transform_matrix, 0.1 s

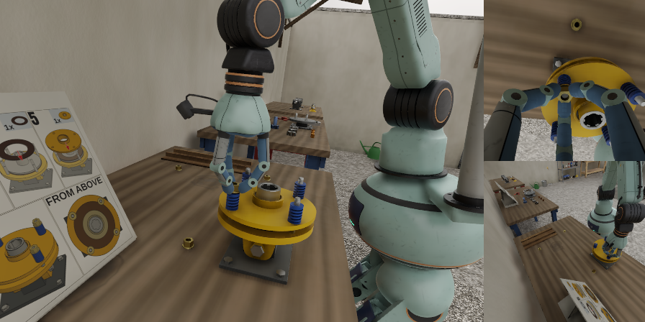R 332 368 971, -1 -1 -100, -38 -92 1, 12, tips 0 -13 146, 13 7 145, -12 7 146. Base. Camera 230 812 1145, 20 -94 -28, -97 -24 11
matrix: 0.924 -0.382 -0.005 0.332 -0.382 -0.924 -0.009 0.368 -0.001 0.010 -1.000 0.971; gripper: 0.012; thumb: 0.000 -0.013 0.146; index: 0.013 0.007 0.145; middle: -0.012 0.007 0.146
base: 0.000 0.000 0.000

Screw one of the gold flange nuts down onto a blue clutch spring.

matrix: 0.879 -0.476 -0.006 0.332 -0.476 -0.879 -0.008 0.368 -0.001 0.010 -1.000 0.971; gripper: 0.000; thumb: 0.000 -0.004 0.141; index: 0.002 0.002 0.140; middle: -0.001 0.000 0.139
